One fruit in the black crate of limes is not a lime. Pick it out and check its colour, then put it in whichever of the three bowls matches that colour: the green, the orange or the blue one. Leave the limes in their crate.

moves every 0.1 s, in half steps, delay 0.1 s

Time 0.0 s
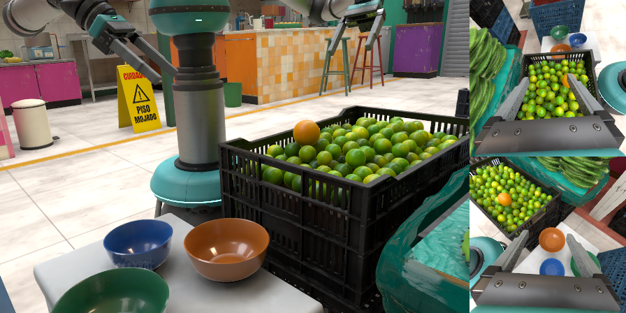C518 R469514417573567487481502402080e379481474 L567509466455564438426512566080e573480567

hold
R500506500 L500506500
R500520500e500518500 L500518500e500518500
R500532500e500534500 L500532500e500534500
R500534500e500538500 L500536500e502538501
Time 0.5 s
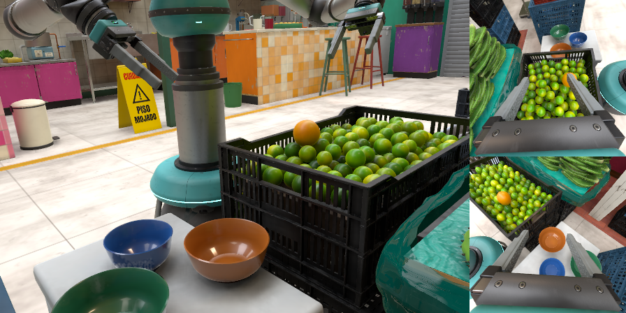C518 R469517417573567487481502402080e379483474 L567513466455564438426512566080e573482567

R500524500e501528498 L500526500e502528501
hold
hold
hold
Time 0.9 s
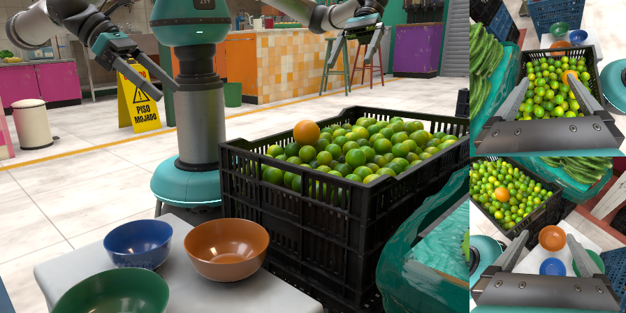C518 R469521417573567487481502402080e379489474 L567517466455564438426512566080e573488567

hold
R500502500
E500454
hold
hold
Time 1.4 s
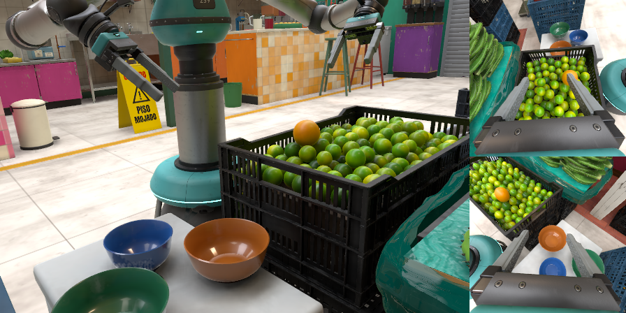C518 R469521417573567487481502402080e379489474 L567517466455564438426512566080e573487567

hold
hold
hold
R512504508
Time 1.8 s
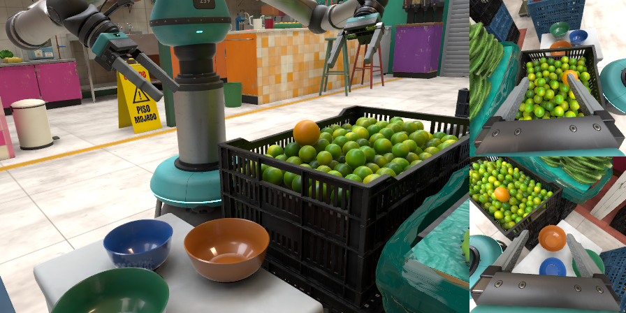C518 R469521417573567487481502402080e379489474 L567517466455564438426512566080e573487567

R526510518500498500500
R544516534501496498500
R559520546499496498500
R570522554499496498500
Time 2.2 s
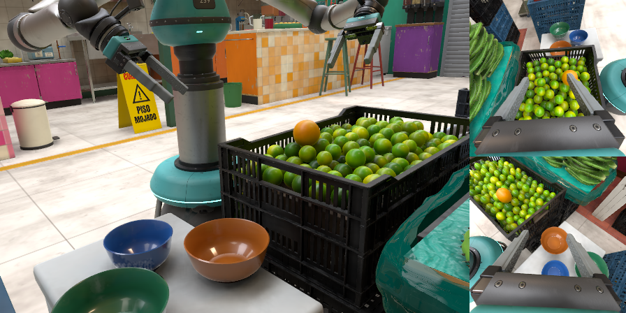C518 R475523421573567489483502402080e381491473 L567517466455564438426512566080e573487567

R576524555499494496500
R577526558499492496500
R576526560499492496500
R576526560499492496500
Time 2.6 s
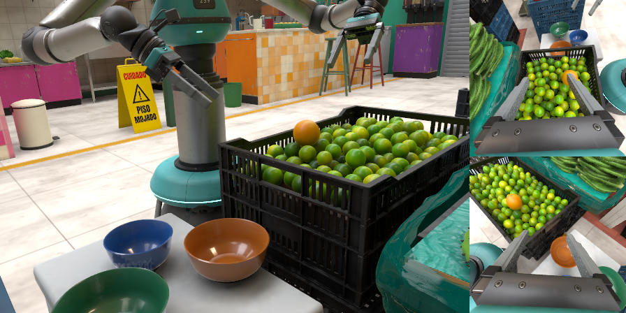C518 R491529433575565491487502401080e388499473 L567517466455564438426512566080e573487567

R577526558499490496500
R577524558499490496500
R577526558499492496500
R576526560499494496500
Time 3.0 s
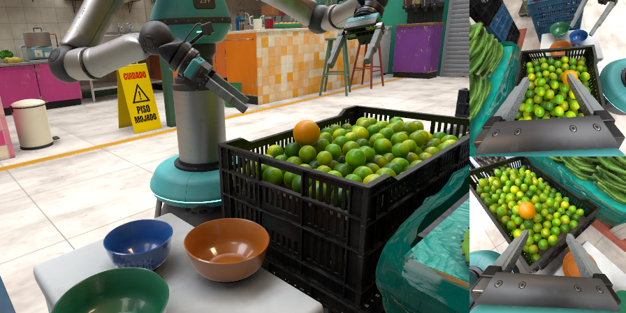C518 R508535446578563496494501400080e401510476 L567517466455564438426512566080e573487567

R575526557499494496500
R572524554499494498500
R565522548499494498500
R547518539
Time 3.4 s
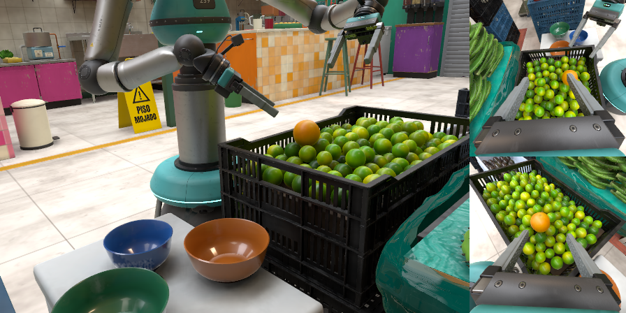C518 R525540459580561499499500400080e415519481 L567517466455564438426512566080e573487567

R531510523
R516504511
R505502504
hold
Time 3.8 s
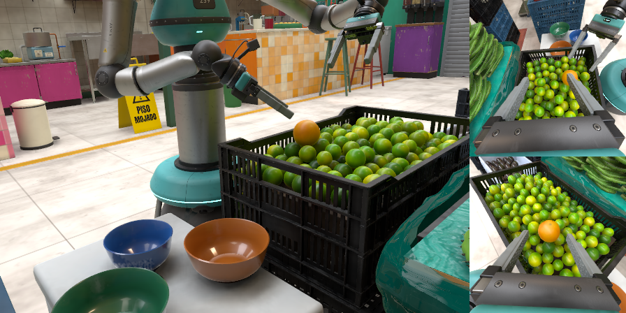C518 R533543465580560500500500400080e422521485 L567517466455564438426512566080e573487567

hold
R507512496
R519526491498500499500
R534542491
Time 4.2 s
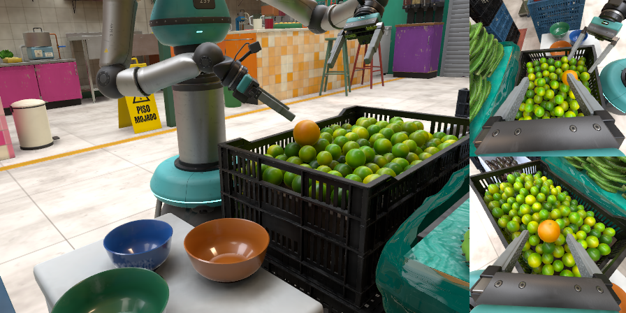C518 R534545464580560500500500400080e422522485 L567517466455564438426512566080e573487567

R542554491
R543550496
R536540498500498500497
R527528500
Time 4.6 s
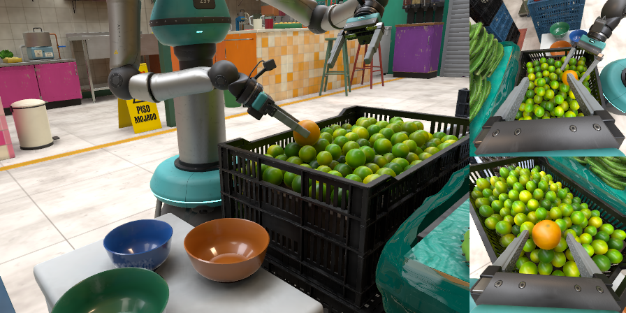C518 R543556463580560500500500400079e430523485 L567517466455564438426512566080e573487567

R521518500500500500497
R512510501
R504504501498500499497
hold
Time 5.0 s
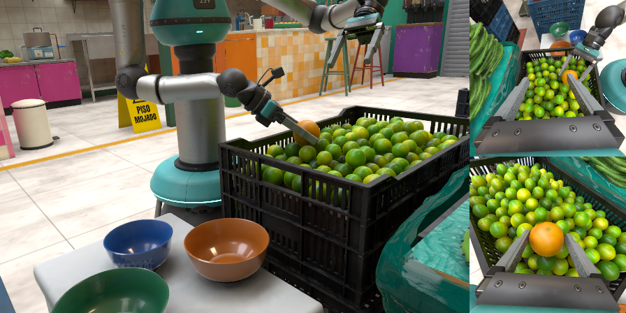C518 R547559463580560501501500400071e435523484 L567517466455564438426512566080e573487567

R498500499500500500497
hold
R500500500500500500497
hold
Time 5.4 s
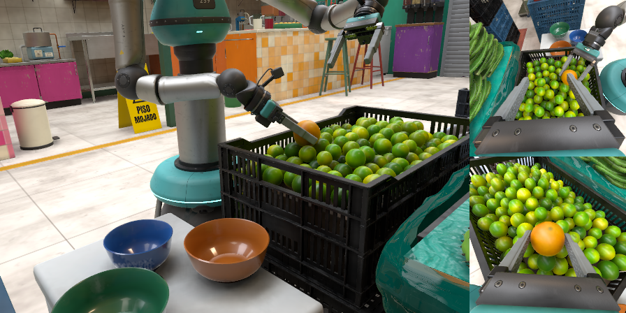C518 R547559463580559500501499400066e434523484 L567517466455564438426512566080e573487567

R500500500500500500497
hold
R500496500
R499484498500500500497
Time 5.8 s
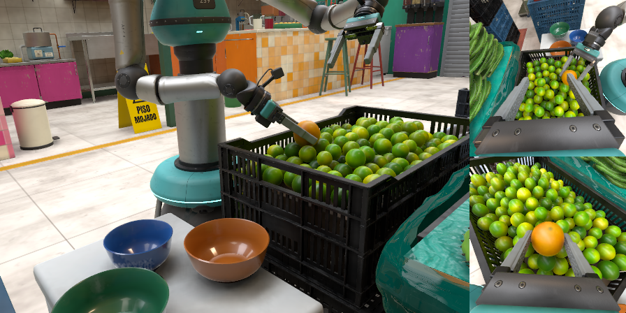C518 R547559463580560500501499400064e434523484 L567517466455564438426512566080e573487567

R496468493
R482450476
R464438458500502500500
R448444441501506502497e465490471
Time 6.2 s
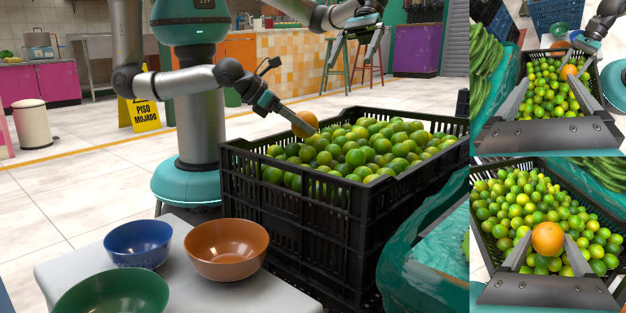C518 R544551459580560500501499400063e433522482 L567517466455564438426512566080e573487567

R438460428503512505500
R430474417503518505500
R426486412503524505500
R425500414502526507500
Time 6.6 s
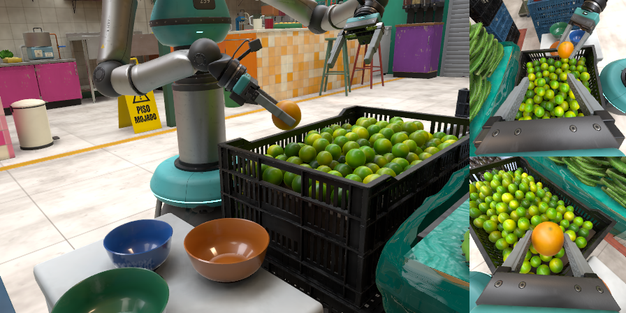C518 R529543443578562493490501401062e424519476 L567517466455564438426512566080e573488567

R425508414502528509500
R427518414502530507500
R427530414502532507500
R430544419502532507500
